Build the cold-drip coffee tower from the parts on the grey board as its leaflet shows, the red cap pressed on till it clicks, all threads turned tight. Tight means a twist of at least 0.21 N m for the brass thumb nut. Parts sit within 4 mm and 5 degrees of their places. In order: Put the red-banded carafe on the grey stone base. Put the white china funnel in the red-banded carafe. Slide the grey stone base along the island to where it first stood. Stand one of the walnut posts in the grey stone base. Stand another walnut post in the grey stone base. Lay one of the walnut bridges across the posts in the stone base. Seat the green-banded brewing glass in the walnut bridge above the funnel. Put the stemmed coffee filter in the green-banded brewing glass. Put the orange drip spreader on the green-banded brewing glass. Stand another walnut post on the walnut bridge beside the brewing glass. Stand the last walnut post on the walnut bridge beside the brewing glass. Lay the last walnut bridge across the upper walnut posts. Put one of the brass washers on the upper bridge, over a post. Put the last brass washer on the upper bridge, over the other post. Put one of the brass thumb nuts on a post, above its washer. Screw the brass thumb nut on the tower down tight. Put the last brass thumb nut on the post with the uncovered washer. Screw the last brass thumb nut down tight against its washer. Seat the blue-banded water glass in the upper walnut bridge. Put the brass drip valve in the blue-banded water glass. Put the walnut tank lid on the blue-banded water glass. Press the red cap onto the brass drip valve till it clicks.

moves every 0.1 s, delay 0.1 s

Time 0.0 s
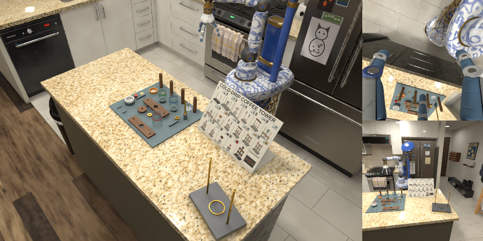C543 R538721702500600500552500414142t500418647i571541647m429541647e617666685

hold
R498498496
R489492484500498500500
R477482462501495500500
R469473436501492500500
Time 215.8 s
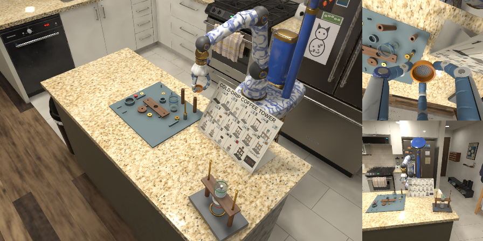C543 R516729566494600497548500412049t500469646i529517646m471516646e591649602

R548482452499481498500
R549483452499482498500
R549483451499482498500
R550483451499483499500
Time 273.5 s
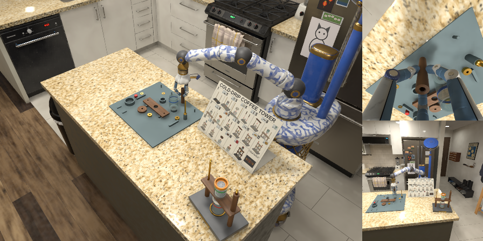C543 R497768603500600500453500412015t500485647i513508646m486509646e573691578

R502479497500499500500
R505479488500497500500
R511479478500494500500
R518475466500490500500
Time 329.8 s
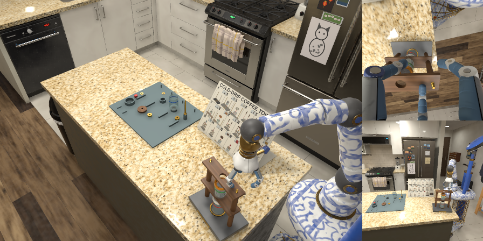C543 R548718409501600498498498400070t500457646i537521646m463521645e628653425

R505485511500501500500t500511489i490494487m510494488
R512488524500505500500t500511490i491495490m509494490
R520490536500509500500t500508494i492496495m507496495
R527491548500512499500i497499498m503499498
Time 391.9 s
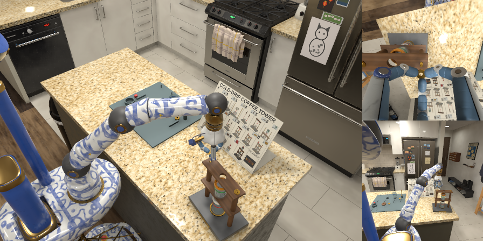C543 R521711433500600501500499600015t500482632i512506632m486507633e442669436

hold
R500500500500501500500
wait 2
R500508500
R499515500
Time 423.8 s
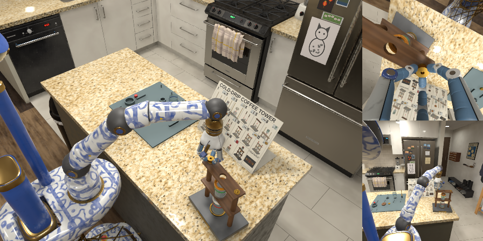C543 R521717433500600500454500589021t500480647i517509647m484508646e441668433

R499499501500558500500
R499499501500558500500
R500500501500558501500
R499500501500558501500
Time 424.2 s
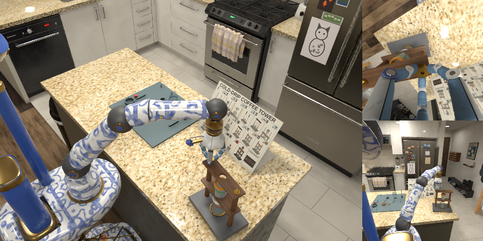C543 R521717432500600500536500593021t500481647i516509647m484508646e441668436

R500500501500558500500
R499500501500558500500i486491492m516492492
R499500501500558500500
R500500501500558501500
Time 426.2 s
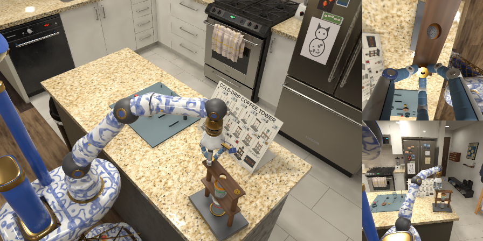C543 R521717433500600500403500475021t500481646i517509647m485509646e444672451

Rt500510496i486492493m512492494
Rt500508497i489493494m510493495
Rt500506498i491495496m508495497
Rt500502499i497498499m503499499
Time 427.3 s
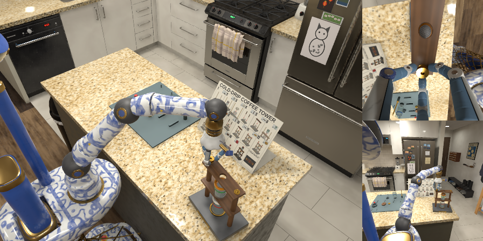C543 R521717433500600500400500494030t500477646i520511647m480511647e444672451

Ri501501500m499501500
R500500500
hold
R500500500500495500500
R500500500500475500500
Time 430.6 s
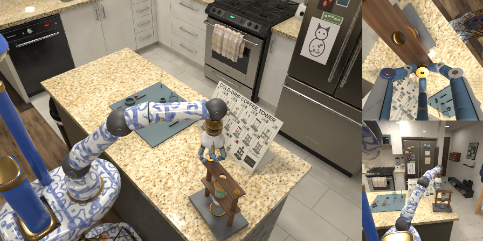C543 R521717432500600500419500558029t500478647i520511647m480512646e441668432

R499500500500494500500t500501500i496497500m504497500
R500500501500524500500i500499500m504497500
R500500501500546500500t500504498i496498498m503498498
R500500500500556500500t500510496i490496495m507495496
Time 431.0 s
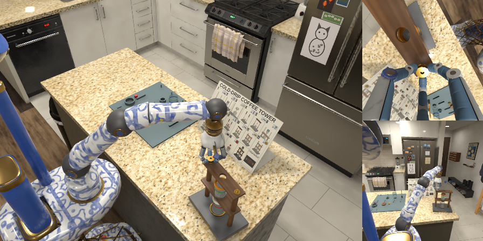C543 R521717433500600500412500547024t500479647i518510647m484510647e441668432

R500500499500558500500t500514494i485492492m512492493
R500500499500558500500t500514494i485492492m512491493
R500499500500558501500
R499499500500558501500i487491493m512490493
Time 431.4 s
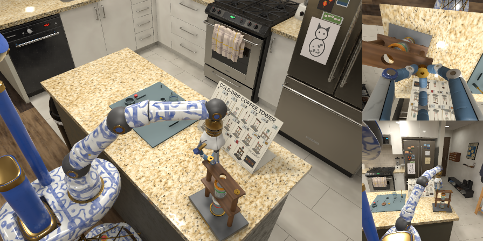C543 R521717432500600500484500599021t500481647i515510646m485510646e441668434

R499499500500558500500
R499499500500558500500
R499499500500558500500
R499499500500558501500
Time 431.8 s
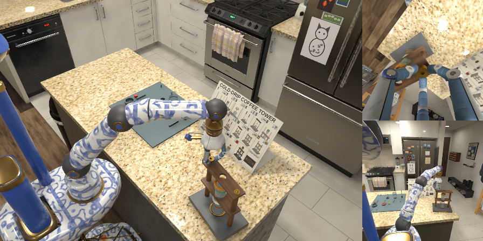C543 R521717432500600500563500578021t500481647i515510646m485510646e441668437

R499499500500558501500
R499500500500558500500
R499500500500558500500
R499499500500558500500
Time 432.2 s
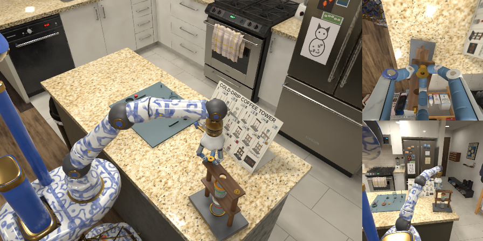C543 R521718432500600500600500504021t500482646i515510646m485510646e442668440

R500500500500557501500i488489493m512489493
R500500500500558500500
R500500500500558500500
R499499500500558500500
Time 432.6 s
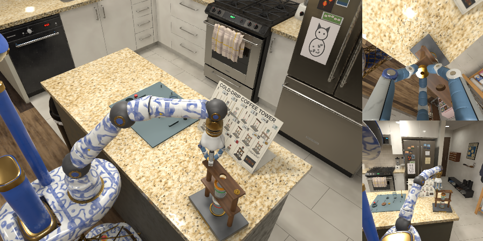C543 R521718432500600500570500429021t500481647i516510646m485510646e442669442

R500499501500558500500
R500500501500558500500
R500500500500558500500
R500500500500558501500m511488492
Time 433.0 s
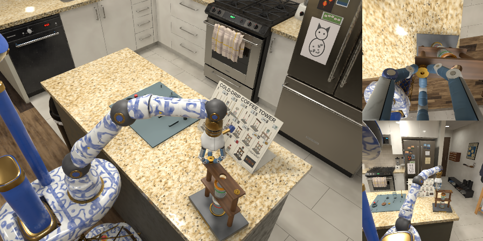C543 R521718432500600500494500400021t500481647i516510646m485510646e442669445

R500500500500558501500
R500500500499558500500
R500499500499558500500
R501500500500557500500
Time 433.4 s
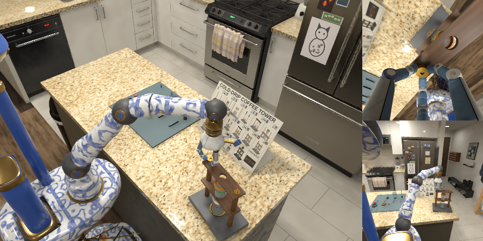C543 R521718432500600500428500430021t500481647i516509646m484509646e443670448

R501500500500552500500
R500499500500532500500
R501500500500512501500
hold
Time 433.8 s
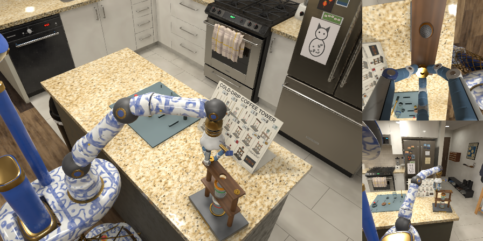C543 R521718433500600500400500493021t500481647i515510646m484509646e443671451

hold
Rt500509496i492492495m508492495
Rt500503499i498498499m502498499
R500499499t500499500i501500500m499500500
Rt500498500i501501500m499500500
Rt500498500i502501500m499500500
Rt500498500i502501500m498501500
Rt500497500i503501500m497502500
hold
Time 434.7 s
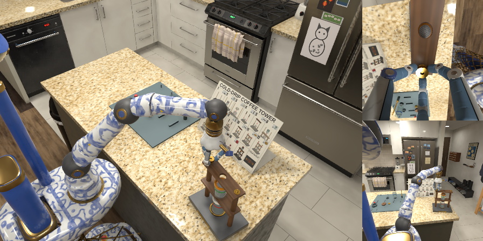C543 R521717432499600500400499493026t500478647i518511646m482511647e444671450

Ri502501500m498501500
Ri502501500
hold
Ri501500500
R501500501500495500500
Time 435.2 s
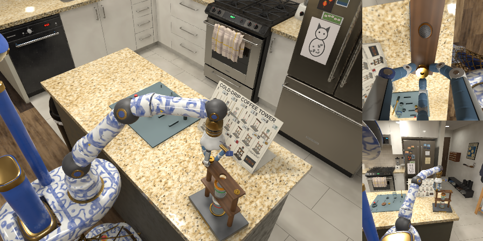C543 R521717432499600500400499493032t500476647i521513646m479512646e444672450

R501500501500475499500
R500500500500454499500m499500500
R499499499500444500500
R500500500500442500500
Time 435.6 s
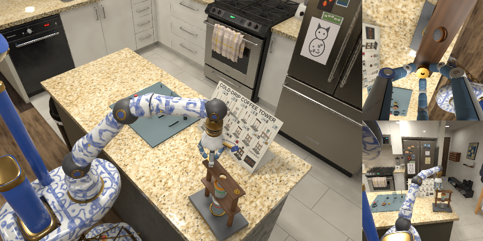C543 R521717433500600500413500451033t500476647i521512646m479512646e443671449

R500500500500442500500
R500500501500442500500
R500499500500442499500
R500500500501442499500
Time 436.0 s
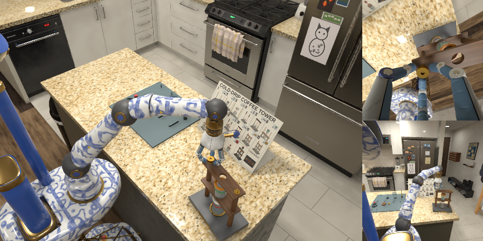C543 R521718433500600499479499402033t500476647i521512646m478512647e443670446

R499500500501442500500
R500499500500442500500
R500499500500442500500
R500500500500443500500
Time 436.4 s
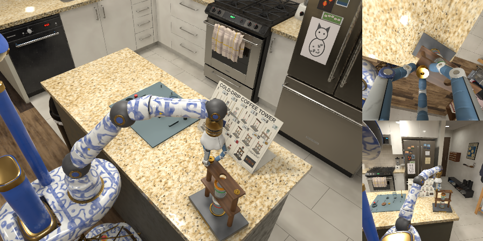C543 R521717433500600500559500419033t500476647i521512646m478512647e442669443

R500500500500443500500
R500500500500442500500
R500500500500442500500
R500500500501442500500
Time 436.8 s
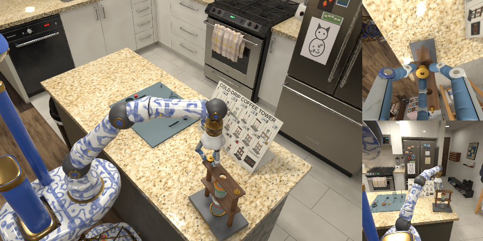C543 R521718433500600500599500490033t500476647i521512646m478512647e442668441

R500500500501442500500
R500500500500442500500
R500500500500442499500
R500499501500442499500
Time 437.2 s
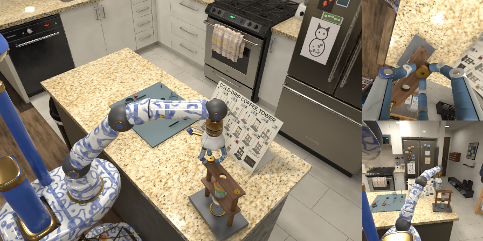C543 R521718433500600500574500567033t500476647i521512646m478512647e442668438

R499499500500442500500
R500499500500442500500
R500500500500442500500
R500500500500443500500
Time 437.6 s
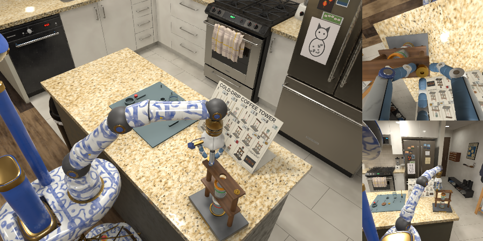C543 R521717433500600500509500600033t500476647i521512646m478512647e441668435

R500500500500442500500
R500500500500442499500t500504500i498498500m503499500
R499500500501442499500t500506500i496498500m504498500
R499499500500448500500i496498500e499499498
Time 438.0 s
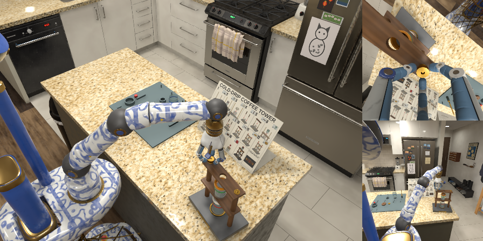C543 R521718433500600500425500566030t500478647i520512646m479512647e442668432

R500500500500468500500i496498500m504497500
R500500502500488500500t500500499i496498500m504497500
Ri500499500m504497500
R500500500t500504498i499499499m501500499
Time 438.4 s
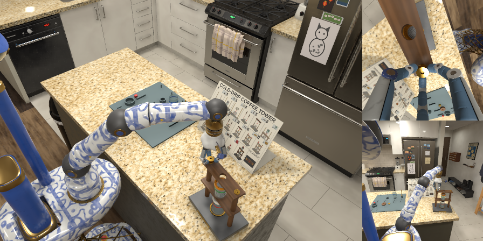C543 R521718432500600500405500532024t500479648i518510647m483510647e441668431

Rt500512496i490495495m509496495
Rt500517493i482491490m516492491
R500500500500505500500t500515494i484491491m515491492
R499499501500524500500i483490491m515491492
R499499501500543500500t500515493i481489490m517489490
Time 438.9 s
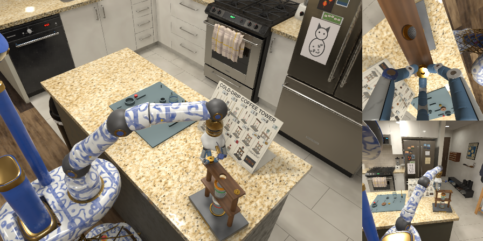C543 R522718432500600500406500533021t500481647i517510646m485509646e442668432

R499500501500552500500t500514494i483491492m515491492
R499500501500553500500t500516493i481490490m517490490
R499500501500553501500t500518491i479489488m519489488
R500500501500554501500i479489487m520488488
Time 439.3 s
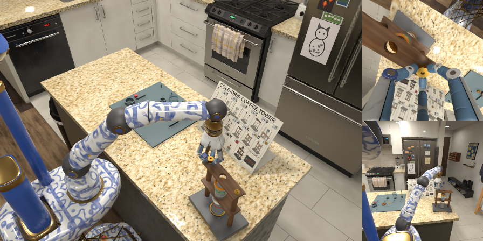C543 R521718432500600500449500586021t500481647i517509646m485509646e441667434

R500500501500554501500
R499500501500554500500
R500500501500554500500
R500499501500554500500
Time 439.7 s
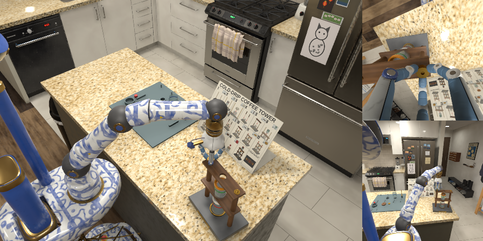C543 R521718432500600500515500599021t500481647i516509646m485509646e441668436

R500500501500553500500
R500500501500553500500
R500500501500554501500
R500500501500554501500
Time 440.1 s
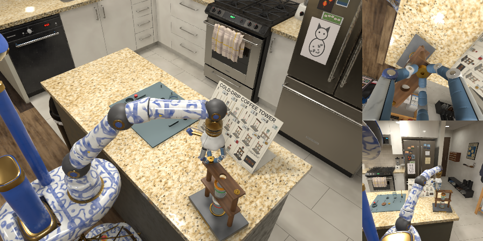C543 R521718432500600500585500552020t500481647i516509646m484509646e441668439

R500500500500554500500
R500500500500554500500
R500500500500554500500
R500500500500554500500
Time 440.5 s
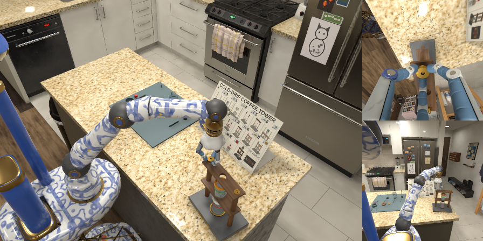C543 R521718433500600500597500477020t500481647i516509646m484509646e442668442

R500500500500553500500i479490488m520487487
R500500500500553500500
R500500500500554500500
R500500500500554500500
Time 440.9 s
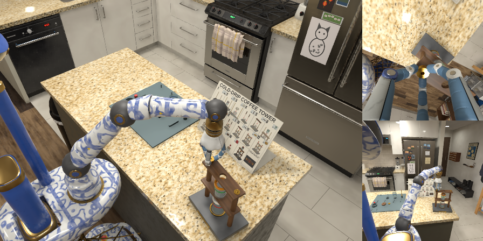C543 R521718433500600500553500415020t500481647i516509646m484509646e442669444

R500500500500554500500
R500500500499554501500
R500500500500554501500
R500500500500553500500
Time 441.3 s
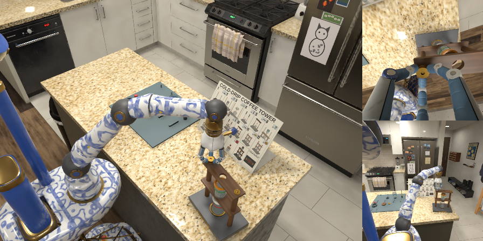C543 R521718433500600500487500401020t500481647i516509646m484509646e443670447

R500500499499553500500
R500500500499552500500
R500500500500543500500
R500500499500534500500
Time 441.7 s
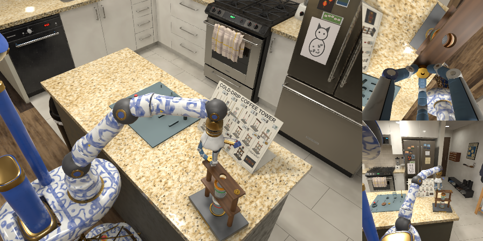C543 R521718433500600500422500438020t500481646i516510646m484509646e443671450

R500500499500529500500
R500500500500526500500t500513495i485493493m514491492
R500500500500516500500
hold
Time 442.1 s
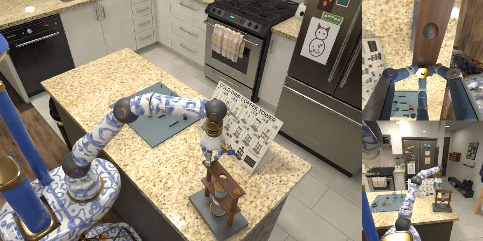C543 R521718433500600500401500487021t500481647i516509646m484509646e444671451

hold
Rt500514494i483492491m516489491
Rt500507497i492496496m508495496
Rt500499500i500500501m500500501
Ri501501500m499501500
Rt500498500i501501500m498501500
R500500500t500498499i502501499m498501499
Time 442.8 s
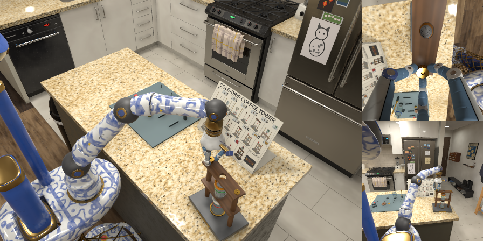C543 R521718433500600500400500492025t500479647i518510647m482511647e444671451

Rt500497500i503502500m497501500
Rt500496500i504502500m496502500
Rt500497500i502501500m497501500
hold
hold
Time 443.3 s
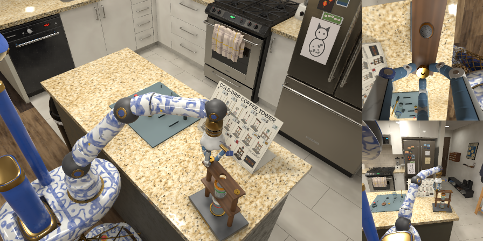C543 R521718433500600500400500492033t500475647i521512646m479512646e444671451

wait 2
R499500500500486500500
R499499500500463500500
R500499500500446500500
R500500499500441500500
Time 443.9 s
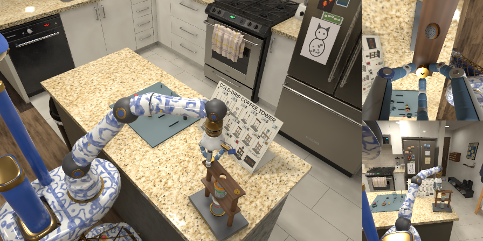C543 R521718433500600500405500468033t500475647i521512646m479512646e443671450

R500500500500441500500
R500500500500441500500
R500499500500441499500
R500499500501441499500
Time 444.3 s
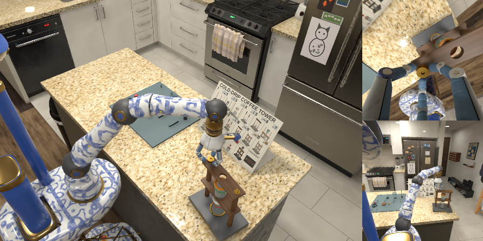C543 R521718433499600500462499408033t500475647i521512646m478512646e443670447

R500500501501441500500
R500500500500441500500
R500500500500441500500
R499499500500441500500
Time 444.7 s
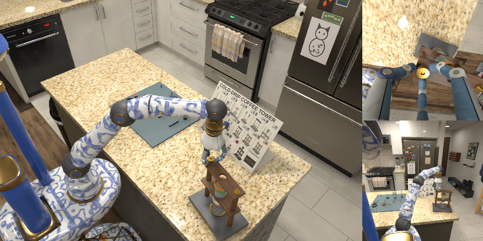C543 R521718433500600500545500411033t500475647i521512646m478512646e442669444

R500500500500441500500
R500500500500441500500
R500500500500441500500
R500500500501441500500
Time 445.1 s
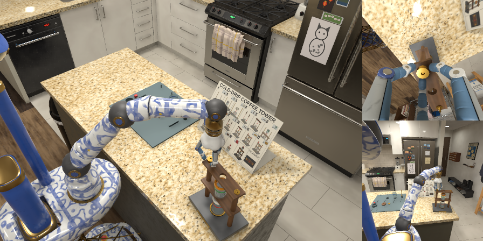C543 R521718433500600500597500476033t500475647i521512646m478512646e442668441

R500500500501441500500
R500499500500441500500t500501500
R500499501500441499500t500505500i496498500m504498500
R500500500500441499500
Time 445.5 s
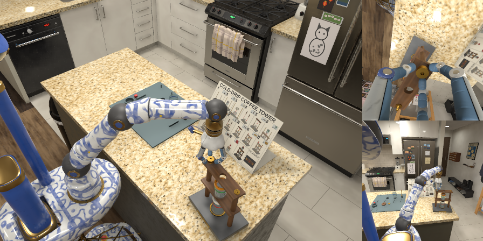C543 R521718433500600500582500557033t500475647i521512646m478512646e441668438

R500500500500456500500t500505500i496498500
R500500500500479500500t500500499i496498500m504498500
Rt500499500i496498500m500501500
Rt500501500i500499500m501500500
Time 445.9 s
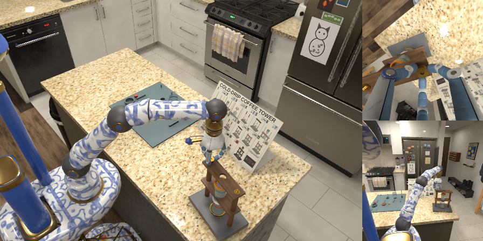C543 R521718433500600500534500594025t500479647i517510647m482510647e441667436

Rt500509497i492495496m508495496
Rt500515494i485491491m516491491
Rt500511495i488493493m513493493
R500499500500515500500t500512495i486492492m514492493
R500499500500537501500i486491492m513491493
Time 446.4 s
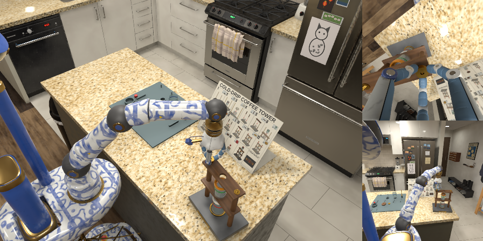C543 R521718433500600500534500594021t500481646i515509646m484510646e441667436

R499499500500547501500t500513495i485491492
R500499500500545500500t500514493i483490490m516489491
R499499500500540500500t500516492i482489489m518488490
R499499500500538500500t500517492i481488488m519487489
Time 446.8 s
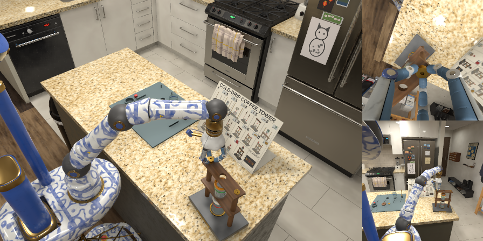C543 R521718433500600500580500561021t500481646i515509646m484510646e441668438

R500499500500538500500m519487488
R499499500500538500500t500516492i481487488
R499499500500538500500
R499499500500538500500
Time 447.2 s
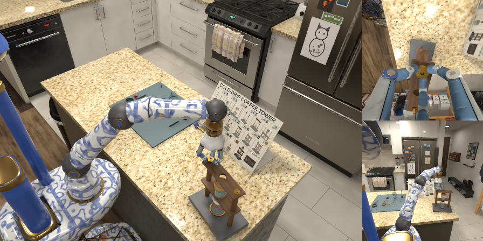C543 R521718433500600500600500509020t500482646i515510646m484510646e441668440

R499499500500538500500
R499499500500538501500
R499499500500538501500
R499499500500538500500
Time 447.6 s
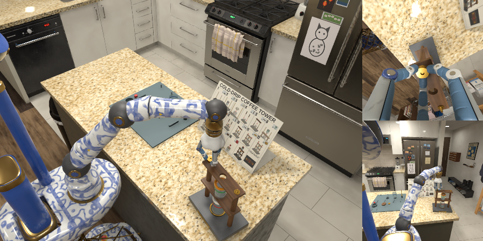C543 R521718433500600500590500456020t500482646i515510646m484511646e442668442

R499499500500538500500
R499499500500538500500
R499499501499538500500
R499499501499538500500
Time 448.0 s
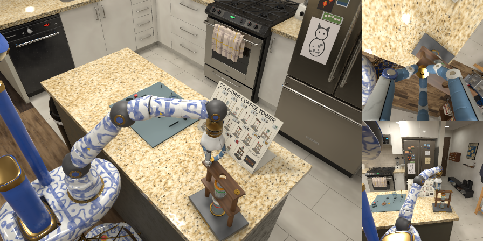C543 R521718432500600500553500415020t500482646i515509646m485511646e442668443

R499499501500538500500
R499499500500538500500
R499499500500538500500m517486489
R500499501500538500500i480490488m516485489
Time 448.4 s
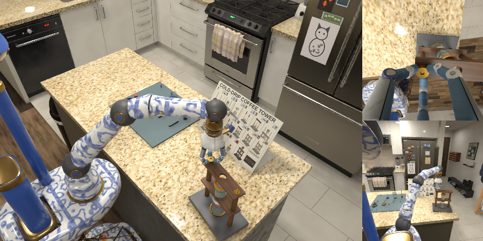C543 R521718432500600500507500400020t500482646i515509646m485511645e442669446

R501500500500539500500i477492488m514483490
R500500499500490500500i475495487
hold
Rt501516492i476497488m514482489
